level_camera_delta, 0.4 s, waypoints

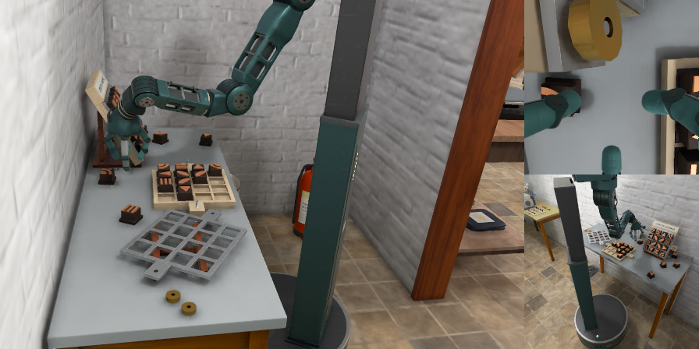R -336 557 1284, 0 98 20, 94 7 -33, 60, tips 0 -39 152, 33 19 152, -33 19 153. Base. Camera 637, 4 41 91, 100 -9 0

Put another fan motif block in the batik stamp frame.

R452507497503494498500t500500500i500500500m500501500 B500500500
